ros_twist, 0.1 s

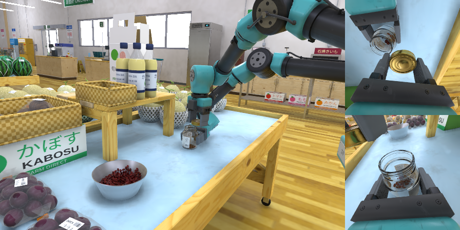R 698 -235 42, 17 97 -19, 98 -18 0, 69. L 657 -197 137, -1 1 -100, -89 46 1, 58. Camera 367 709 403, 40 -88 -25, -91 -42 4

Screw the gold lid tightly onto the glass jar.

right_twist: {linear: {x: 0.000, y: 0.000, z: 0.000}, angular: {x: 0.00, y: 0.00, z: 0.00}}
right_gripper: {position: 0.059}
left_twist: {linear: {x: 0.077, y: -0.058, z: 0.001}, angular: {x: -0.01, y: 0.01, z: 1.23}}
left_gripper: {position: 0.048}
